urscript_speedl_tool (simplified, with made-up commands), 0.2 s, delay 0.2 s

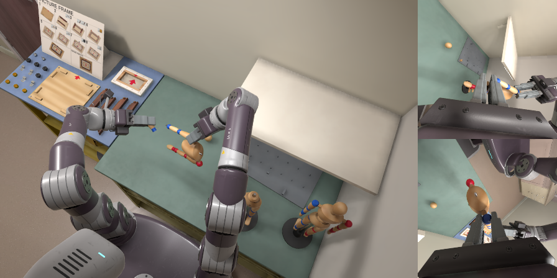R -41 812 403, -58 81 -4, -64 -48 -59, 20. L -189 859 486, 86 46 21, 50 -84 -22, 11. Base. Camera 1284, 0 90 44, 100 0 0

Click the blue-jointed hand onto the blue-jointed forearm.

right: speedl(in_tool([0.000, 0.000, 0.000, 0.00, 0.00, 0.00]), a=5)
right: rq_move(255)
left: speedl(in_tool([0.005, -0.007, 0.022, -0.26, 0.00, -0.50]), a=5)
left: rq_move(255)
set_base([0.000, 0.000, 0.00])
